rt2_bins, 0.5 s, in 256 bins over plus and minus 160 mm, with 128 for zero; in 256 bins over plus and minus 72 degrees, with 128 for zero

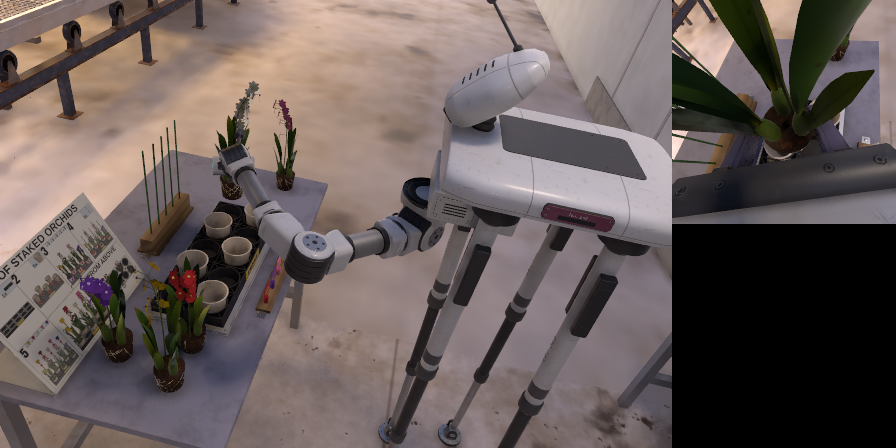R 796 -133 282, 30 -70 -64, -92 -39 0, 58. Base. Camera 338 1081 1107, 9 -79 -61, -97 -20 13

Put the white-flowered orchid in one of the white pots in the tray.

0 128 128 128 128 128 128 142 106 173 128
